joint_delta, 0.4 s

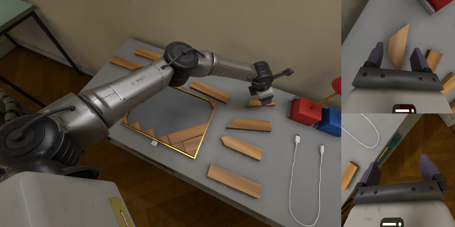R joints 20 78 -27 135 -127 78 61, 415 -385 165, 48 -8 -88, -16 -99 0, 94. L joints 80 17 -101 48 -89 40 2, 762 131 69, 47 -28 -84, -51 -86 0, 66. Torso joints 282. Base. Head 56 63. Camera 195 52 651, 25 37 -89, 83 -56 0

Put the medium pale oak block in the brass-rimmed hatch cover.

R500500500500500500500500 L496498499496497496501500 B500500500
